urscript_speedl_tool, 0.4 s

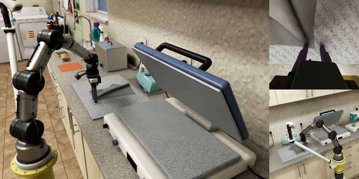R -227 574 1068, 0 100 0, 37 0 -93, 32. Camera 1509, 0 43 90, 100 0 0

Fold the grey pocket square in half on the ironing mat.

speedl(in_tool([0.004, 0.025, -0.047, 0.00, 0.00, 0.00]), a=5)
rq_move(153)
